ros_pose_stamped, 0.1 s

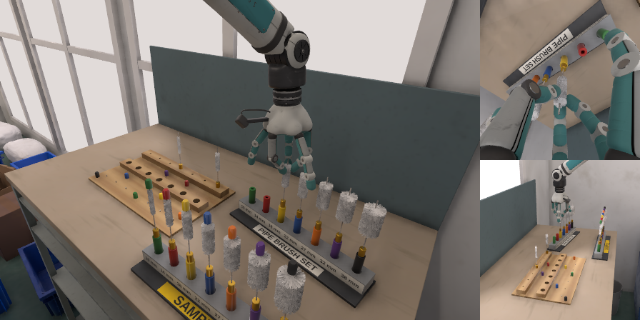R 714 -55 194, 3 -11 -99, 100 10 2, 11, tips 0 -12 145, 89 -29 145, 7 12 146, -8 11 146, -89 -29 146. Base. Camera 288 -454 517, 52 71 -47, 81 -58 2
pose: {position: {x: 0.7142, y: -0.0552, z: 0.1944}, orientation: {x: 0.671, y: 0.739, z: -0.031, w: 0.048}}
gripper: {position: 0.0107}
thumb: {thumb_x: 0.0000, thumb_y: -0.0120, thumb_z: 0.1452}
index: {index_x: 0.0885, index_y: -0.0291, index_z: 0.1448}
middle: {middle_x: 0.0074, middle_y: 0.0120, middle_z: 0.1459}
ring: {ring_x: -0.0083, ring_y: 0.0112, ring_z: 0.1455}
little: {little_x: -0.0886, little_y: -0.0293, little_z: 0.1455}
base: {forward: 0.0000, left: 0.0000, turn_left: 0.000}

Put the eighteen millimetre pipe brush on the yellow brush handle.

pose: {position: {x: 0.7141, y: -0.0557, z: 0.1968}, orientation: {x: 0.671, y: 0.740, z: -0.034, w: 0.044}}
gripper: {position: 0.0000}
thumb: {thumb_x: 0.0000, thumb_y: 0.0108, thumb_z: 0.1292}
index: {index_x: 0.0886, index_y: -0.0292, index_z: 0.1448}
middle: {middle_x: -0.0050, middle_y: -0.0078, middle_z: 0.1317}
ring: {ring_x: 0.0048, ring_y: -0.0072, ring_z: 0.1312}
little: {little_x: -0.0885, little_y: -0.0294, little_z: 0.1456}
base: {forward: 0.0001, left: 0.0000, turn_left: 0.000}
